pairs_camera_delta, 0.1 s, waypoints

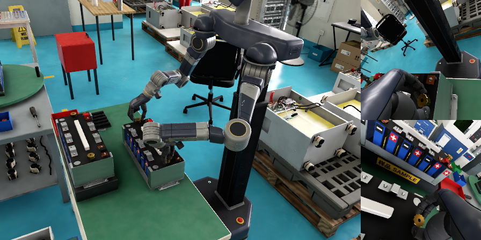R -215 -5 1481, -4 85 53, -96 11 -25, 20, tips 15 29 125, 24 65 125, 6 64 125, -10 43 56, -22 42 51. L -58 168 1238, -6 83 55, -38 49 -78, 20, tips 15 -29 124, 24 -64 125, 6 -64 125, -10 -43 56, -22 -42 51. Base. Camera 962, 6 -83 -55

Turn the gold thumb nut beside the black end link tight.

R: position x=-2 y=+0 z=+1 rotation rx=-1.2 ry=+28.2 rz=+18.0 grip=-15 thumb thumb_x=+0 thumb_y=+15 thumb_z=-4 index index_x=-1 index_y=-7 index_z=-2 middle middle_x=+0 middle_y=-8 middle_z=-4 ring ring_x=+0 ring_y=+0 ring_z=+0 little little_x=+1 little_y=-2 little_z=+2 | L: position x=+1 y=+1 z=+0 rotation rx=-2.6 ry=+36.2 rz=+23.9 grip=-15 thumb thumb_x=+3 thumb_y=-16 thumb_z=-5 index index_x=-2 index_y=+9 index_z=-3 middle middle_x=+0 middle_y=+7 middle_z=-3 ring ring_x=+0 ring_y=+1 ring_z=+0 little little_x=+1 little_y=+1 little_z=+0 | base forward=+0 left=+0 turn_left=-0.1
